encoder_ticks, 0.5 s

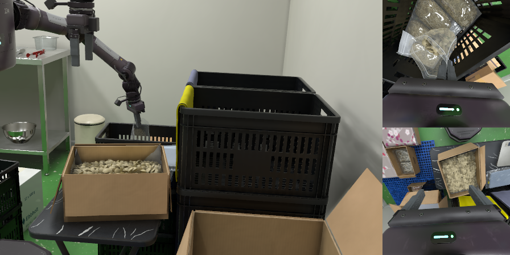R joints -30 146 38 96 -76 45 135, 496 -267 1183, 0 0 -100, 0 100 0, 110. L joints 71 56 -122 48 -36 13 132, 500 593 742, 17 12 -98, -59 81 0, 1. Torso joints 767. Camera 867 -1447 1360, -5 96 -29, 100 7 4
1703,3709,2483,3135,1181,2555,3581,110,2857,2685,666,2590,1641,2195,3551,1,767

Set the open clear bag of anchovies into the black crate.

1702,3710,2483,3135,1181,2556,3581,110,2726,2572,688,2395,1709,2269,3567,3,767
